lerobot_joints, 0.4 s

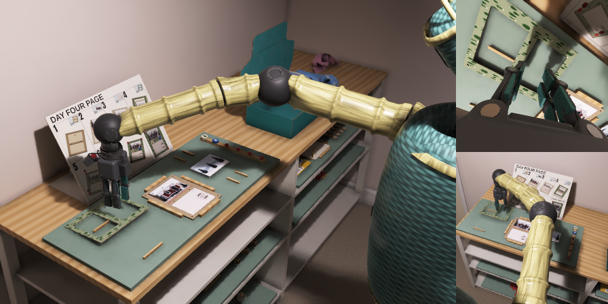R joints 98 -4 67 50 112 78 37, 906 194 78, -2 0 -100, 23 -97 -1, 36. Torso joints 596. Camera -68 1143 1044, 45 -73 -52, -84 -54 3
{"j1.pos": 97.8, "j2.pos": -4.4, "j3.pos": 67.1, "j4.pos": 50.1, "j5.pos": 112.4, "j6.pos": 78.0, "j7.pos": 37.3, "grip.pos": 32, "t1.pos": 596.3}

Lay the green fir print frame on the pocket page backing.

{"j1.pos": 94.8, "j2.pos": -11.8, "j3.pos": 66.3, "j4.pos": 35.7, "j5.pos": 113.4, "j6.pos": 80.0, "j7.pos": 45.1, "grip.pos": 32, "t1.pos": 596.4}
